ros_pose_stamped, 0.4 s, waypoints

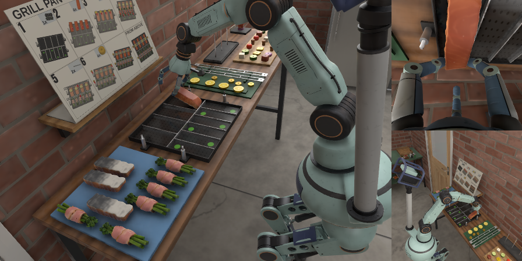R 562 -211 79, 36 3 -93, 52 82 23, 67, tips 0 -31 146, 23 19 152, -55 32 146. Base. Camera 132 789 692, 27 -74 -62, -96 -26 -10
pose: {position: {x: 0.5624, y: -0.2114, z: 0.0794}, orientation: {x: 0.292, y: 0.938, z: 0.070, w: 0.172}}
gripper: {position: 0.0667}
thumb: {thumb_x: 0.0000, thumb_y: -0.0312, thumb_z: 0.1458}
index: {index_x: 0.0232, index_y: 0.0186, index_z: 0.1516}
middle: {middle_x: -0.0547, middle_y: 0.0315, middle_z: 0.1463}
base: {forward: 0.0000, left: 0.0000, turn_left: 0.000}

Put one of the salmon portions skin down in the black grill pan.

pose: {position: {x: 0.5791, y: -0.2149, z: 0.0515}, orientation: {x: 0.291, y: 0.937, z: 0.072, w: 0.177}}
gripper: {position: 0.0518}
thumb: {thumb_x: 0.0000, thumb_y: -0.0229, thumb_z: 0.1432}
index: {index_x: 0.0152, index_y: 0.0075, index_z: 0.1483}
middle: {middle_x: -0.0547, middle_y: 0.0316, middle_z: 0.1462}
base: {forward: 0.0000, left: 0.0001, turn_left: 0.000}
